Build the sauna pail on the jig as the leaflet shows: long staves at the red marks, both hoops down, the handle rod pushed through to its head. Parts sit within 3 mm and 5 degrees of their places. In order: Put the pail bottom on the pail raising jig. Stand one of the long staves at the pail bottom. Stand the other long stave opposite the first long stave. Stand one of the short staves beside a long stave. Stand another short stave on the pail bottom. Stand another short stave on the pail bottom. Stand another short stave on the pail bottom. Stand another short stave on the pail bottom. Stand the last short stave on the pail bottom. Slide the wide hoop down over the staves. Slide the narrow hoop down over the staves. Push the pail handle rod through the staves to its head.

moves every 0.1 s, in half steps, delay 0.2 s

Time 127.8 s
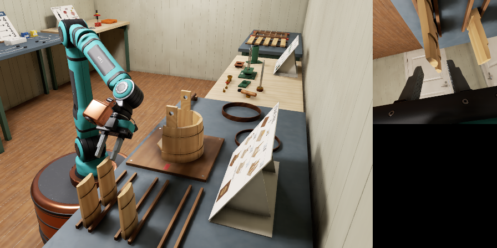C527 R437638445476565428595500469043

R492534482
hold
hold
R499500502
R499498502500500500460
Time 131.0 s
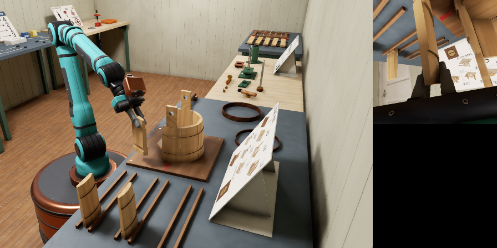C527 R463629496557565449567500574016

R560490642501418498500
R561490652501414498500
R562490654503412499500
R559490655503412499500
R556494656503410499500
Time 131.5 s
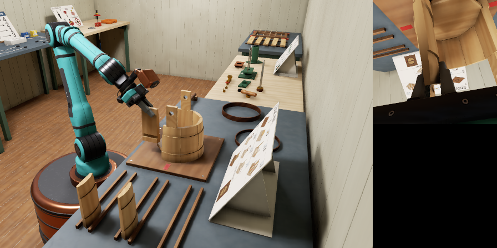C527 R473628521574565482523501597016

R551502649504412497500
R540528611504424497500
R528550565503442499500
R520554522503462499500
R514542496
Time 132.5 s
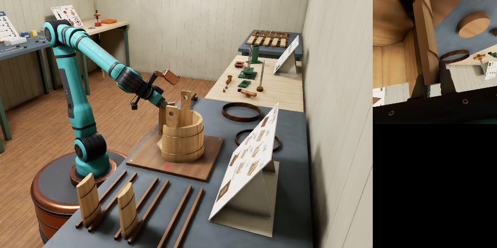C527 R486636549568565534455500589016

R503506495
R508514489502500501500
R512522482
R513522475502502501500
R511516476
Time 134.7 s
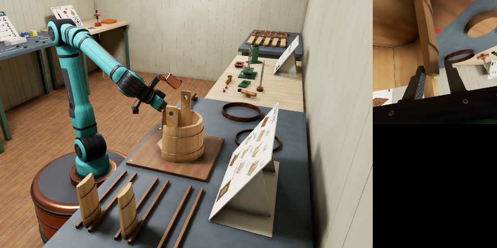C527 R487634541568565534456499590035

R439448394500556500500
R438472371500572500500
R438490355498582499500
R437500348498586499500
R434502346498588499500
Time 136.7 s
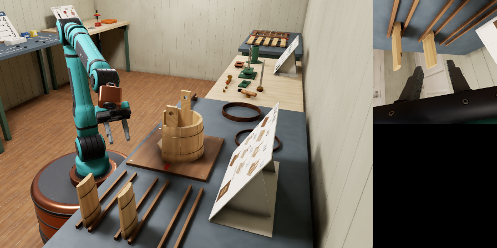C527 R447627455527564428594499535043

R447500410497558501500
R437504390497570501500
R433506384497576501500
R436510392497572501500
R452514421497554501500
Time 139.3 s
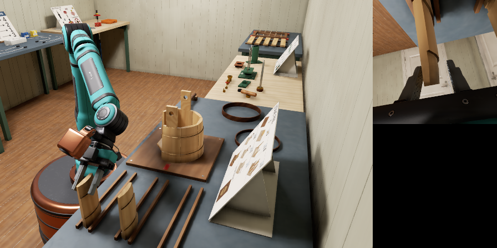C527 R428645416475563426595500468043

R498496504500500500478
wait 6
R501496503
hold
hold
R498484504
R495466502
R495438502
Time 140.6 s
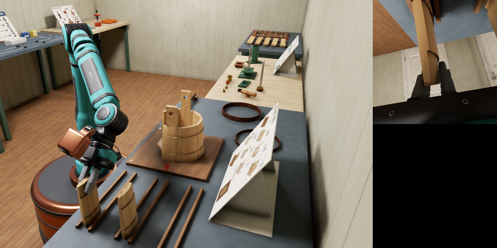C527 R428645416475563426595500468016

R498416504500494500500
R508406518500472500500
R519414536500450500500
R525436550498440499500
R529464556498442499500
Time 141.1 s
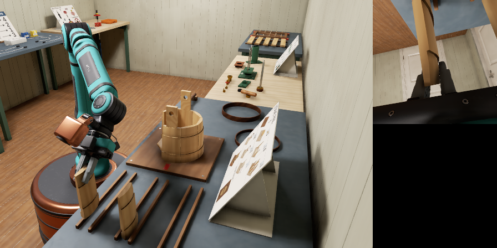C527 R428632417481564425597501476016

R529484556498448499500
R528492558498450499500
R527496560499452497500
R526500564501452498500
R528502565500452500500
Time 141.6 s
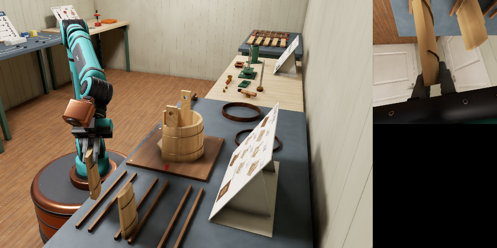C527 R434626428511563423599501514016

R528502565500452500500
R526502564498452499500
R525502566499452497500
R527502567501452498500
R527504572501450498500
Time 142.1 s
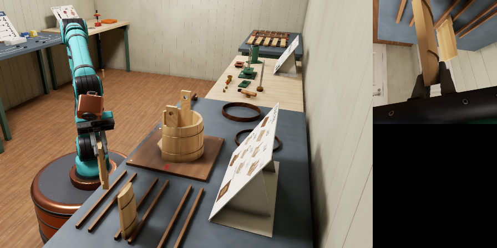C527 R439627441535563431589501545016

R535504587500438500500
R542506607500424500500
R547506623499414497500
R548506633501408498500
R547506639501404498500
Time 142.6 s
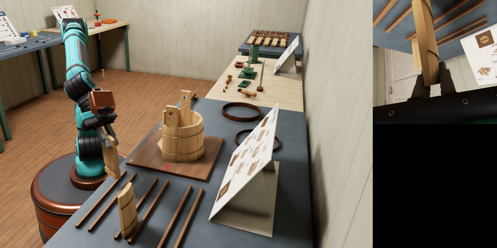C527 R446628458559564451563501577016

R544506640501402498500
R542506641502402496500
R537508641504402497500
R535508642503402499500
R532508642503402499500
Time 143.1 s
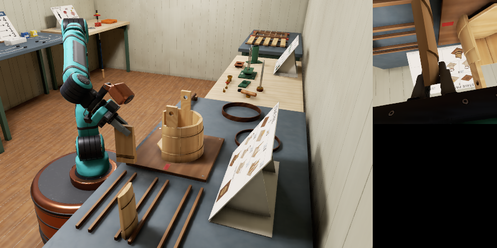C527 R454630485577563497503501600016

R530508642503404499500
R528510641504404500500
R526510637504404502500
R525510634504404502500
R526512623502408501500
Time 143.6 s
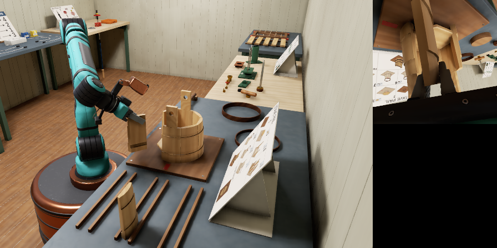C527 R461632513563563545441501581016

R530514608502416501500
R531516576502438501500
R531516544504462502500
R521512520502482501500
hold
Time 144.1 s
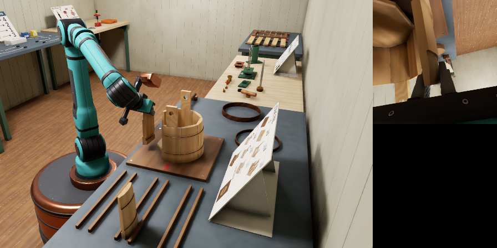C527 R467635534528564572407500537016

hold
hold
hold
hold
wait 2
R498498499
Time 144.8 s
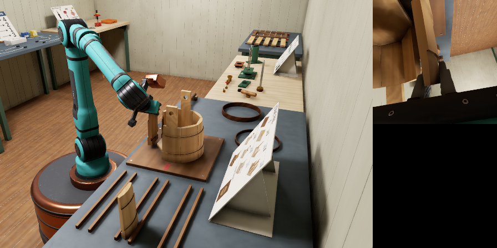C527 R469637536525563573405500532016

hold
hold
R499498502
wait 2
R506506501502500501500
R514514499
R523520495504500502500
R527518492
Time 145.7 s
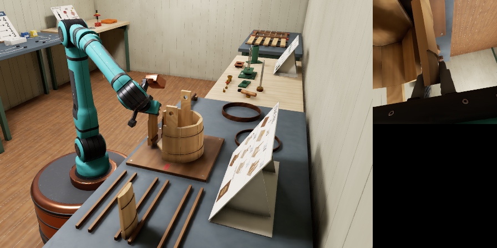C527 R469637536524563574405500532016

R527512492
R523506495
R518500496
R513498498
R508498498
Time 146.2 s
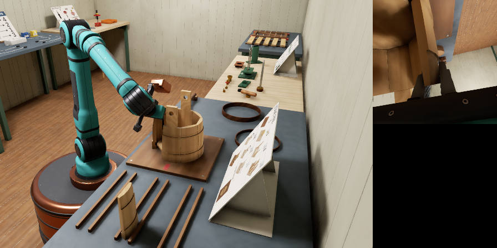C527 R474640534524562575405498532016

R504498500500500500519
R502498501
hold
hold
hold
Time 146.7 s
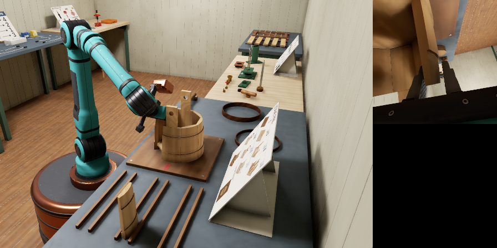C527 R476641534524562575405498532035

hold
R497488496497500501500
R492474489494500503500
R488448475486500504500
R483428459478502506500
R478422436474518511500
R473430415471536512508
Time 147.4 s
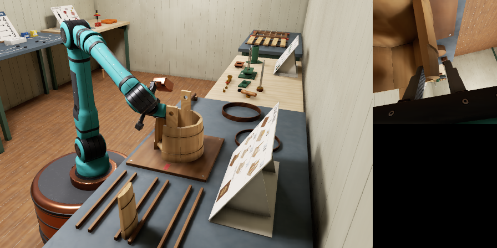C527 R475636531523566572405498532035

R469454397474560513500
R466476386476578514500
R465492381481588515500
R464500378482594516500
R462504377484596516500
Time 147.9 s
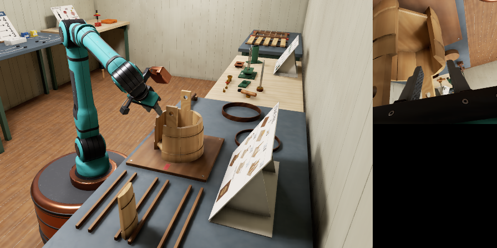C527 R470626512536579549421498562043

R460504376487596520500
R459506378489596521500
R459504378492596523500
R461504379495596522500
R464504378497596521500
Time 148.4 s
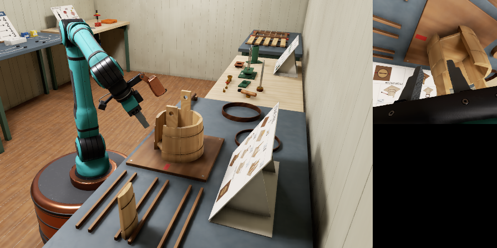C527 R463626487545588513476498597043

R470504379500596521500
R475504382502596522500
R483504381506596522500
R489504382509596521500
R495504383511596517500
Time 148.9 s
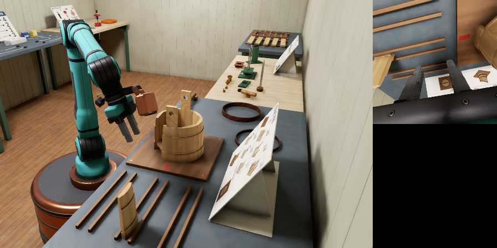C527 R457628462531594488542498591043

R499504384514596517500
R502504387516596513500
R505504387518596512500
R506506389519594508500
R507504390519594506500
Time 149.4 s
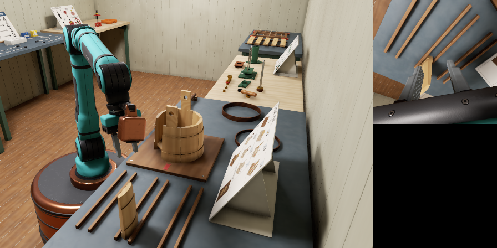C527 R457628438509598485589499545043

R509508396520590502500
R509510405519584499500
R508516427514564499500
R503518452510544499500
R502512476
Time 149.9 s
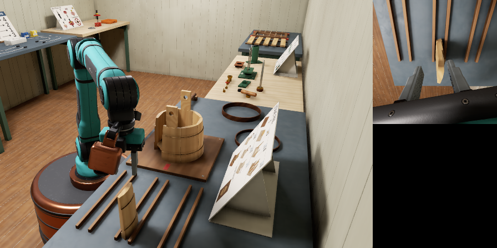C527 R459630416500600497598499482043

R500506491502510501500
hold
hold
hold
hold
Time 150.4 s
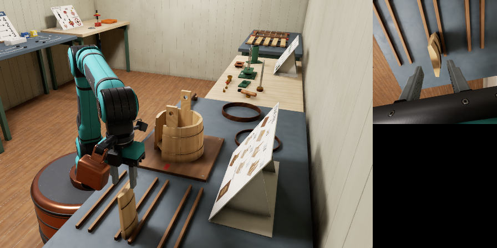C527 R460633411500600500595500468043

hold
R500494504
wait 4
R501508503
R501524503
R501548503
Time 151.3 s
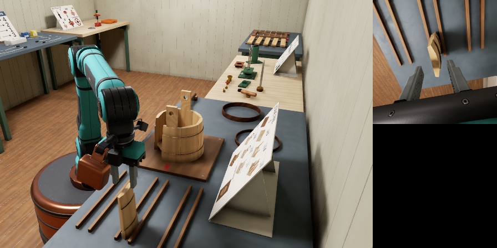C527 R460633411500600500595500469043

R501566503
R501564503
R501552503
R501530503
hold
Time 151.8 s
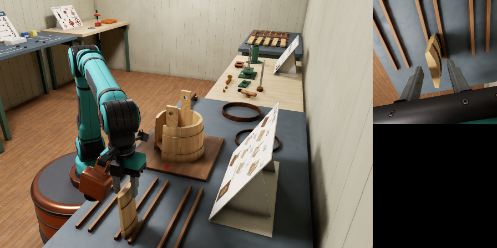C527 R460643411500600500595500469043

hold
R499498502500500500460
R499496502500500500460
R499496502500500500467
hold
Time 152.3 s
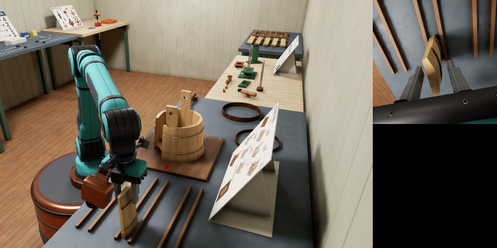C527 R461646411500600500595500469022

hold
hold
R496484503
R495468504
R496442511500492500500
R498426520500482500500
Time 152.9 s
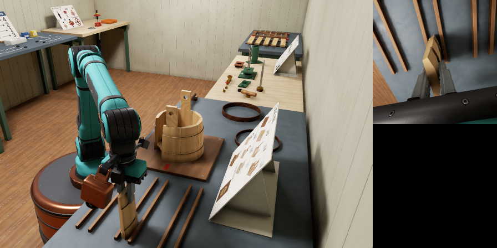C527 R460646411500600500595500469016

R500430541500458500500
R503444561500434500500
R504462577500418500500
R504474584501410498500
R503482586501408498500
